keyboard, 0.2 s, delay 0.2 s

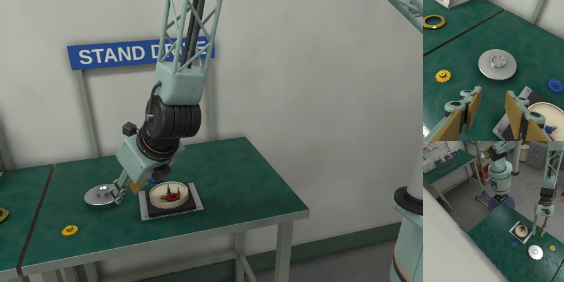R -243 491 760, -47 77 43, 66 -1 75, 46. Base. Camera 585, -1 42 91, 100 4 0

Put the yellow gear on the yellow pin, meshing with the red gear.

> a41 f8 s16 i1 q2 z5
